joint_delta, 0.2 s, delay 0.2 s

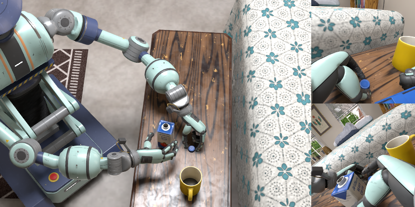R joints 63 -6 -63 47 -73 34 -165, 613 260 592, -38 85 -37, 91 41 -1, 82, tips 15 -1 125, 21 95 127, 4 97 125, -12 97 122. L joints 35 44 -25 85 43 -54 58, 681 350 517, 29 -49 -82, -87 -50 -1, 16, tips 15 -25 124, 15 -68 126, 6 -44 74, -10 -40 66. Torso joints 26. Camera 1262 -310 2126, -43 36 -83, 66 75 -2

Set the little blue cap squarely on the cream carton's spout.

R511477436479566455477494t500506500i500509498m500492500r500492500 L519500499492509488492484t500494499i500508498m500500499r500500499 T499
